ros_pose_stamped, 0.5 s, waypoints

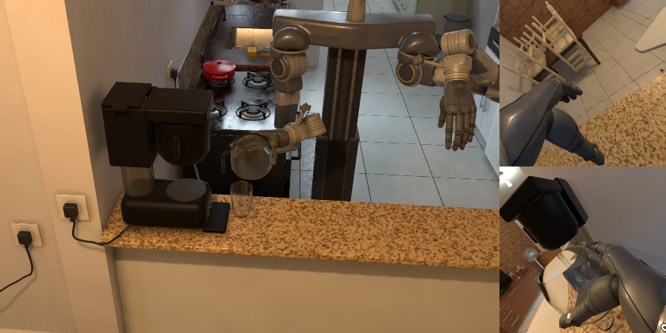R 457 -293 175, 91 -30 -27, -27 -95 15, 96, tips 19 -10 123, 22 124 114, 1 118 118, -20 115 114, -32 124 85. L 532 210 317, 0 0 -100, -100 0 0, 96, tips 15 12 123, 21 -106 124, 4 -106 125, -13 -107 122, -28 -104 102. Camera 1844 -216 1008, -85 -6 -53, -8 100 1
right_pose: {position: {x: 0.4569, y: -0.2933, z: 0.1749}, orientation: {x: 0.795, y: -0.067, z: 0.586, w: 0.143}}
right_gripper: {position: 0.0960}
right_thumb: {thumb_x: 0.0194, thumb_y: -0.0098, thumb_z: 0.1230}
right_index: {index_x: 0.0216, index_y: 0.1238, index_z: 0.1139}
right_middle: {middle_x: 0.0008, middle_y: 0.1177, middle_z: 0.1177}
right_ring: {ring_x: -0.0199, ring_y: 0.1152, ring_z: 0.1142}
right_little: {little_x: -0.0316, little_y: 0.1237, little_z: 0.0852}
left_pose: {position: {x: 0.5316, y: 0.2102, z: 0.3171}, orientation: {x: 0.708, y: -0.707, z: -0.001, w: 0.002}}
left_gripper: {position: 0.0960}
left_thumb: {thumb_x: 0.0150, thumb_y: 0.0120, thumb_z: 0.1231}
left_index: {index_x: 0.0211, index_y: -0.1056, index_z: 0.1242}
left_middle: {middle_x: 0.0040, middle_y: -0.1062, middle_z: 0.1253}
left_ring: {ring_x: -0.0126, ring_y: -0.1069, ring_z: 0.1215}
left_little: {little_x: -0.0282, little_y: -0.1044, little_z: 0.1022}

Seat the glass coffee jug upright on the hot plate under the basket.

right_pose: {position: {x: 0.4409, y: -0.3611, z: 0.1623}, orientation: {x: 0.794, y: -0.084, z: 0.581, w: 0.155}}
right_thumb: {thumb_x: 0.0188, thumb_y: 0.0210, thumb_z: 0.1276}
right_index: {index_x: 0.0228, index_y: 0.1129, index_z: 0.1197}
right_middle: {middle_x: 0.0033, middle_y: 0.1049, middle_z: 0.1203}
right_ring: {ring_x: -0.0215, ring_y: 0.1025, ring_z: 0.1178}
right_little: {little_x: -0.0308, little_y: 0.1253, little_z: 0.0840}
left_pose: {position: {x: 0.5311, y: 0.2095, z: 0.3173}, orientation: {x: 0.708, y: -0.707, z: -0.001, w: 0.001}}
